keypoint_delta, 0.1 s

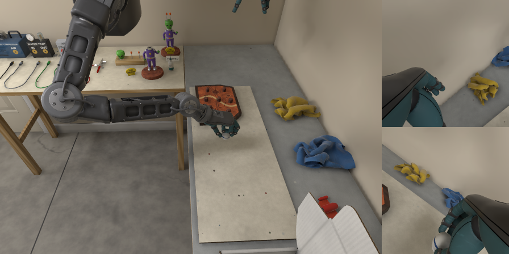R 135 670 637, 25 97 1, 96 -25 8, 25, tips 15 25 124, 24 65 125, 6 66 125, -10 43 56. L 233 350 1004, 0 100 0, -100 0 6, 96, tips 15 12 123, 21 -106 124, 4 -106 125, -13 -107 122. Base. Camera 762, 0 71 71, 100 0 0

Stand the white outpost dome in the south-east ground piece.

R483500559511496508480504515t501511497i499494498m500495498r500500500 L500500500 B500500500
